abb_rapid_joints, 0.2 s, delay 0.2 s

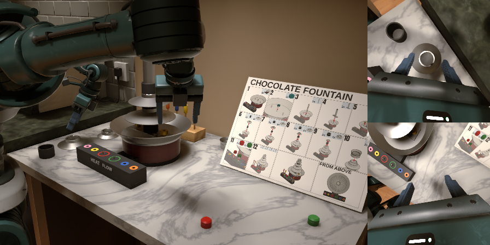R joints 119 65 -122 124 -81 54 -5, 412 -196 213, 21 36 -91, 86 -51 0, 78. L joints 87 57 -113 116 -91 94 -154, 300 301 81, -39 27 -88, 56 83 0, 70. Torso joints 504. Base. Camera -63 -882 487, 55 77 -32, 81 -58 1
T_ROB_R: MoveAbsJ [118.6,64.8,-122.3,124.2,-81.3,53.7,-5.1], vmax, fine, tool0;
T_ROB_R: g_MoveTo 78.2;
T_ROB_L: MoveAbsJ [86.7,57.0,-112.7,115.6,-90.6,93.7,-154.4], vmax, fine, tool0;
T_ROB_L: g_MoveTo 69.7;
Set_torso [503.8];
Set_base [0.0,0.0,0.0];

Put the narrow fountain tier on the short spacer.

T_ROB_R: MoveAbsJ [118.6,64.6,-122.2,124.0,-81.1,53.9,-5.3], vmax, fine, tool0;
T_ROB_L: MoveAbsJ [85.6,56.8,-113.1,115.2,-91.7,92.7,-154.3], vmax, fine, tool0;
T_ROB_L: g_MoveTo 60.7;
